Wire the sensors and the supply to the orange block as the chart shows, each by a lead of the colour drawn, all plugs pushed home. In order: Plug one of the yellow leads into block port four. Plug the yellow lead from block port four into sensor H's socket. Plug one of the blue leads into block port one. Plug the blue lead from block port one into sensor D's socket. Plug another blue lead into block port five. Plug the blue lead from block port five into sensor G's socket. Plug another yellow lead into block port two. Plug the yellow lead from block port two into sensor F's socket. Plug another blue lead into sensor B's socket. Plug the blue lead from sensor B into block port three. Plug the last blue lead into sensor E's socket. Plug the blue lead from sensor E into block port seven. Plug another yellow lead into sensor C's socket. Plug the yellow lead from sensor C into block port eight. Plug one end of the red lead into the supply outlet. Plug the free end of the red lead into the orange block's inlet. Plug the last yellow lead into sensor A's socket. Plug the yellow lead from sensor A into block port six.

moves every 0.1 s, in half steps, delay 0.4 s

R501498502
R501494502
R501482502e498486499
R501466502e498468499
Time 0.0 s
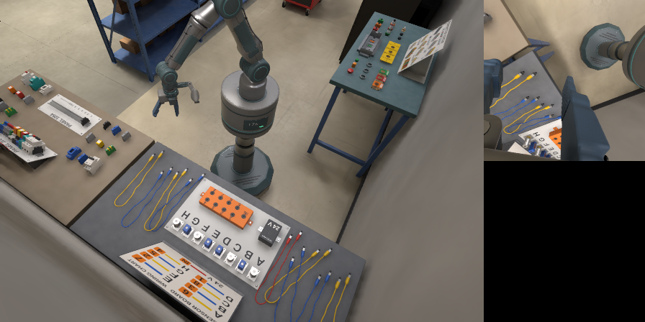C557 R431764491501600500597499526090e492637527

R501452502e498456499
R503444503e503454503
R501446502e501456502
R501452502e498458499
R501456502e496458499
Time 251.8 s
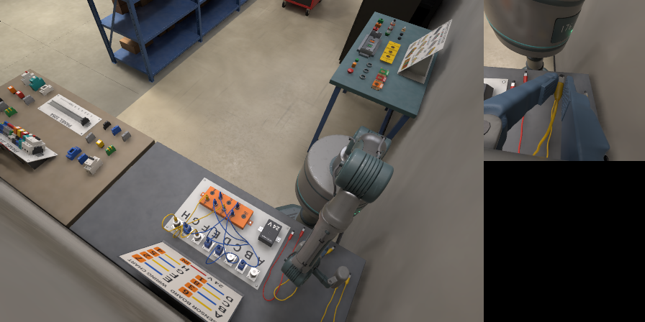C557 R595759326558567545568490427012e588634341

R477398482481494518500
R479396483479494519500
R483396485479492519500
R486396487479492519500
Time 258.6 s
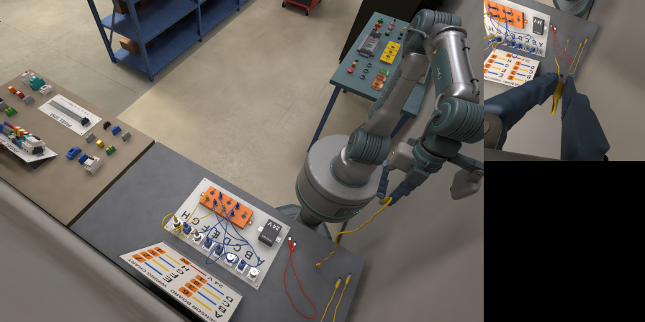C557 R607660328488597480586500448012e637603432

R526508517
hold
hold
hold
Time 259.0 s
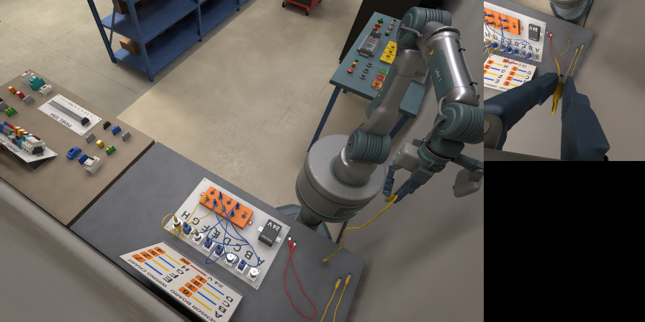C557 R615665333488598482586501448012e635605439

hold
hold
R500498500
R499498498
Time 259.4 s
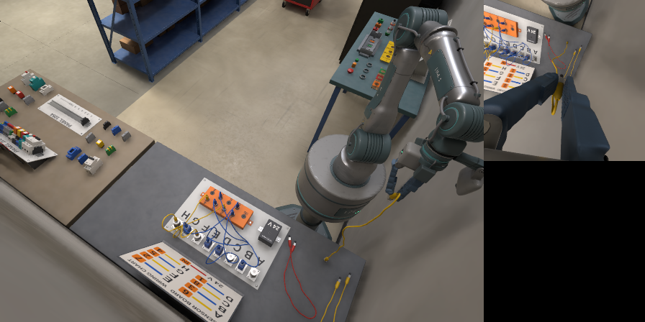C557 R617666334489598482586500448012e634606440

hold
hold
hold
R476498491502508499500
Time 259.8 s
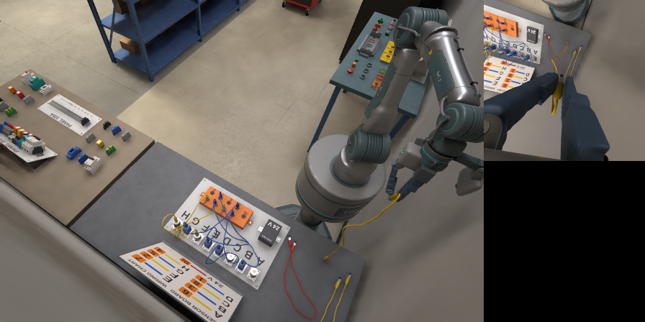C557 R617666334489598482586500448012e634606440

R450500479503516498500
R423502463506524499500
R408502456507528500500
R399502455506530501500
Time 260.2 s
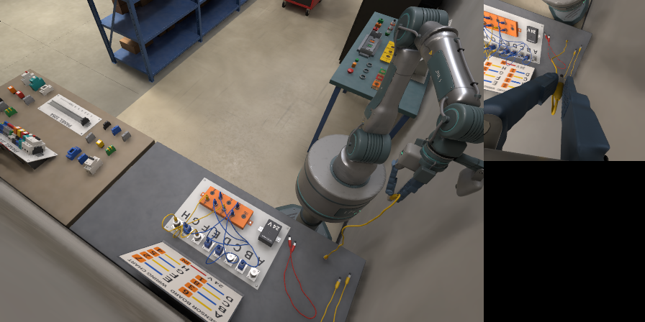C557 R615666333489598482585500447012e635605438

R398502455504528502500
R398506458504524502500
R401514459506520500500
R404528460507518498500
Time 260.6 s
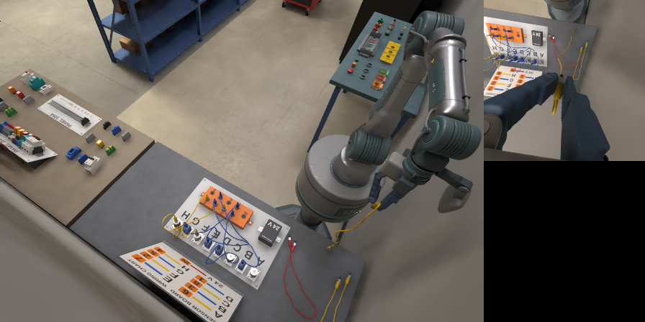C557 R598667325489599489574501432012e636601421

R409538460508518499500
R414550463510516497500
R419558465510512497500
R427568469511510495500
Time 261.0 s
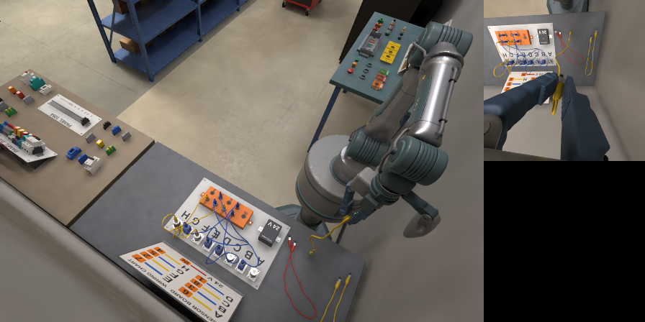C557 R577670316490599496562503422012e629599402

R432574472511506498500
R438582478505498510500
R442586483500490523500
R445588501497484528500
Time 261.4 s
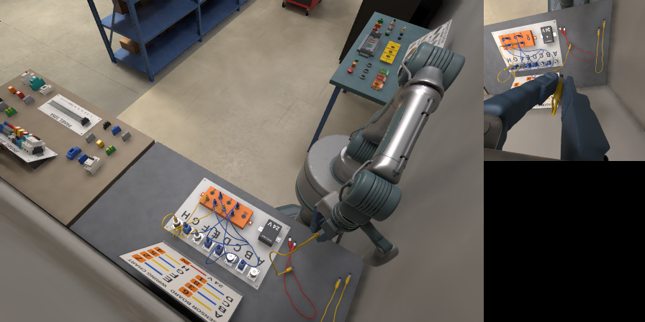C557 R560682308493600504555507417012e616602383

R445588515496482528500
R446590526495482525500
R446588530496482522500
R447586533496482519500
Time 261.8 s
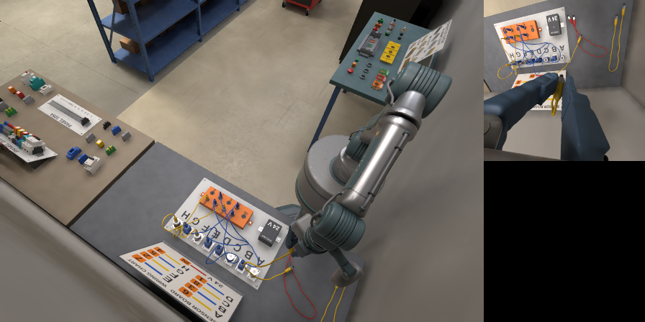C557 R547700304482598507557516420012e610606375

R450588534495482516500
R450588534493480515500
R451588533491480510500
R452588535490482507500
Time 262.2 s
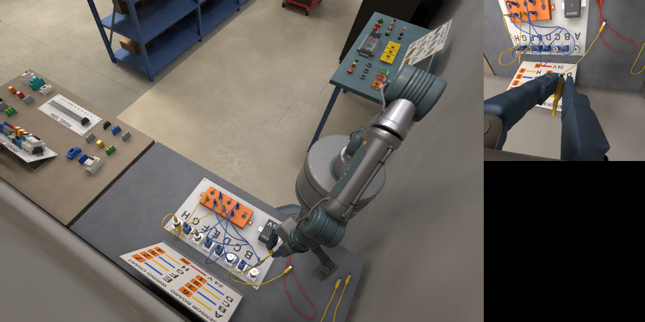C557 R536719310468595501564523427012e606607373

R453588534489482505500
R453588532486482502500
R455590530482484500500
R455592531480486498500
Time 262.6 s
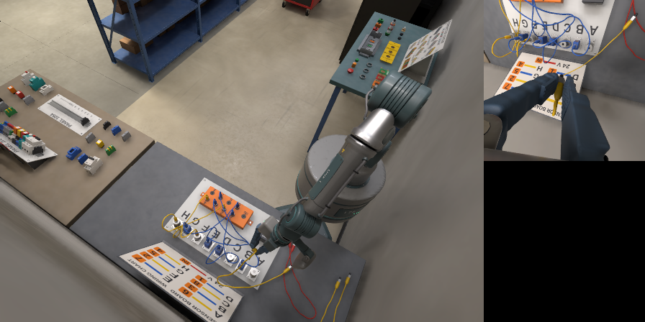C557 R525738316462592491571524434012e597611370

R462594526479484496500
R470592520478484494500
R479590515475486493500
R486590512477488491500
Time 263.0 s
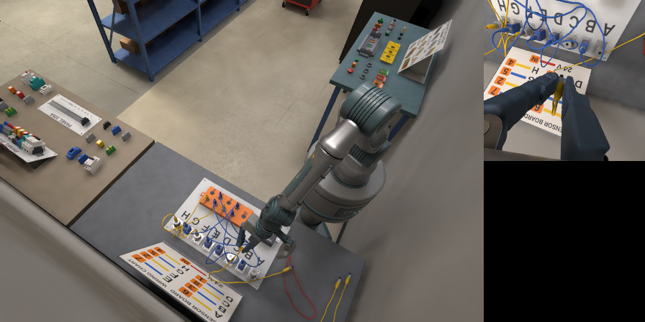C557 R515757322464590477578516440012e581620368

R491588508480490491500
R499574506489494493500
R502554503497498495500
R504526502
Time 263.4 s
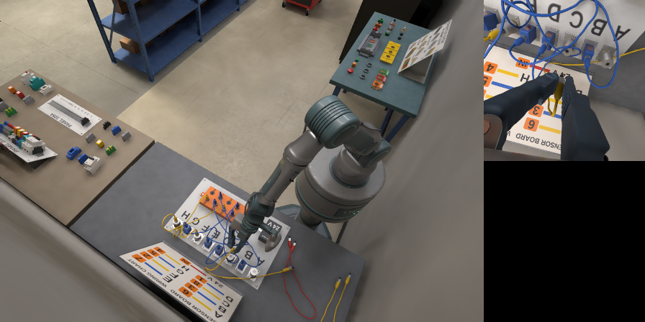C557 R509777325471587460584503447012e563634369

hold
hold
hold
hold
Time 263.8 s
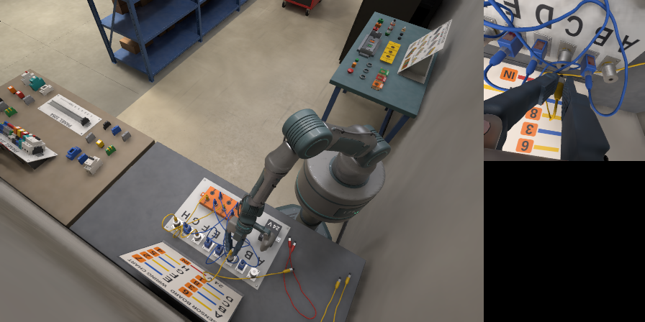C557 R509789325476586455586497449012e554644369

R502510503
R501520506
R501522506498500501500
R500514504
R502508503
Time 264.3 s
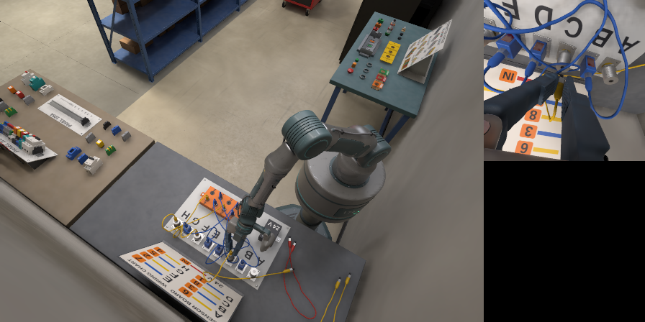C557 R509789325476586456586497449012e554644368

R502504503
R503506501
R501506502
hold
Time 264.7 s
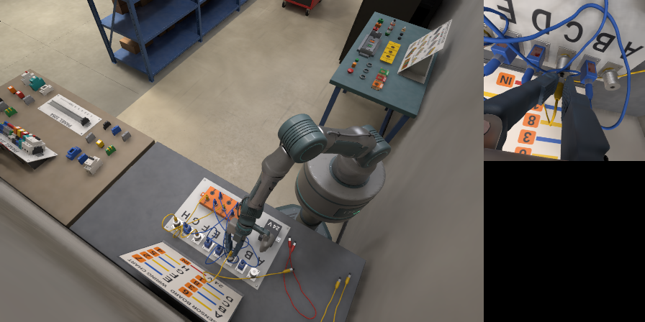C557 R509793326476586455586497449012e552648368

hold
hold
R501506502
R501512502
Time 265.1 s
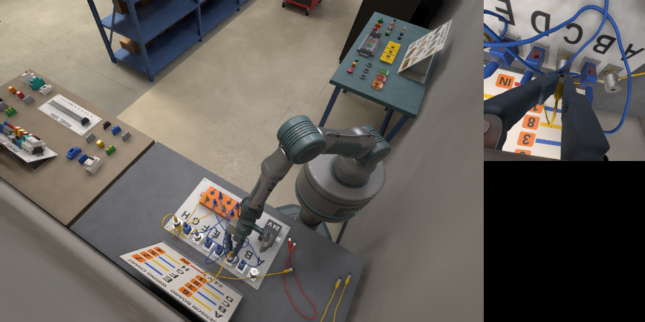C557 R509795326476586455586497449012e551648368

R500516500
R500516500
R500518500
R500518500
hold
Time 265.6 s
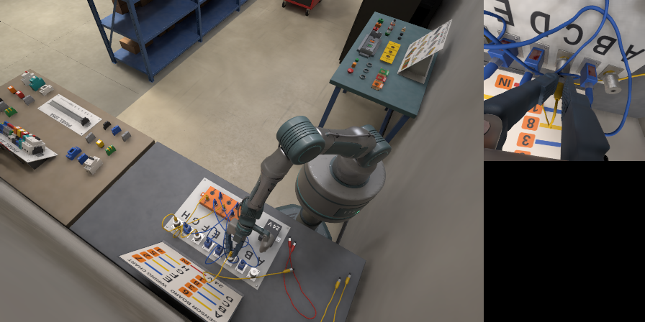C557 R509795326476586455586497449011e551650368

R502512499
R503508501
R503504501
R503502501
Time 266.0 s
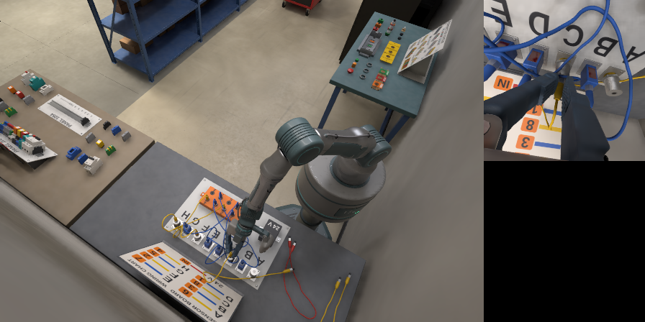C557 R509797326475586454586498449011e550651367

R504498502
hold
hold
R502498503500500500510
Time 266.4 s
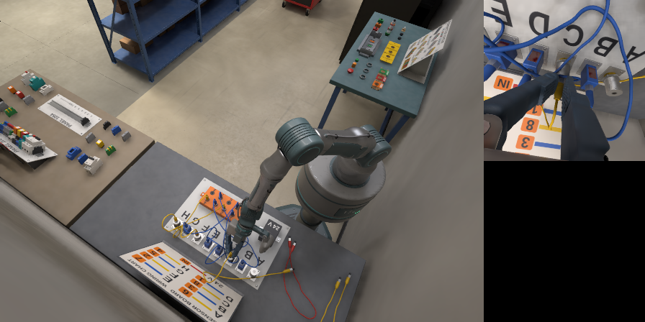C557 R509797326476586455586497449011e550650367

hold
hold
hold
R501498502
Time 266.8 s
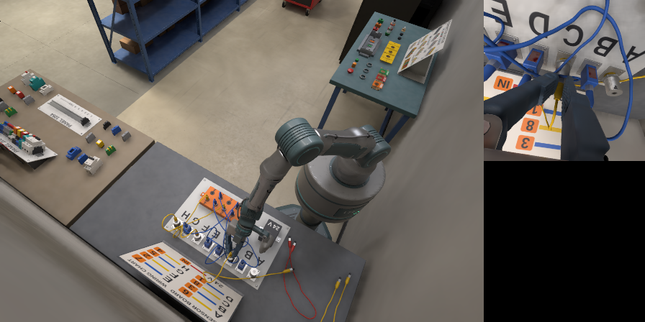C557 R509797326476586455586498449011e551650367

R504494502
R508490502
R513474511
R519456519500502500500
R525434527507506500500
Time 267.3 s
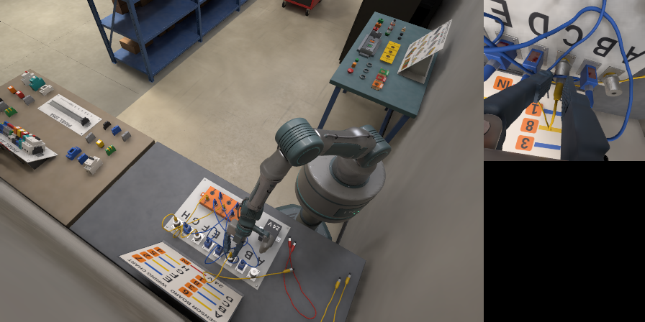C557 R509797326476586455586497449022e551650367

R535422523517510501516
R549420510526512500500
R558428498531512497500
R549454494524508496500
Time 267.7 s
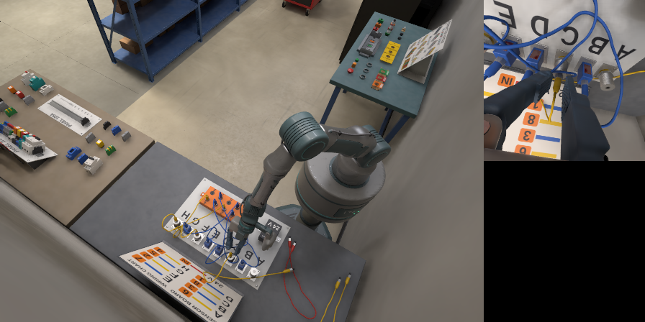C557 R512789329475587457585498447022e555642370

R531478495515504497500
R520496500510504497500
R519496499509504499500
R526496498508502497500
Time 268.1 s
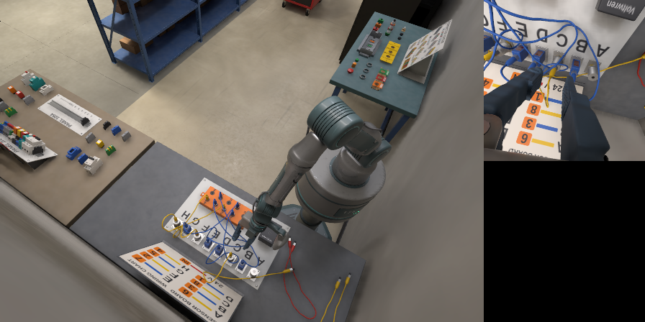C557 R522774329473593475581508441038e571627367

R528494497506500495500
R526494498506502495500
R524494499506502495500
R522494499506502495500
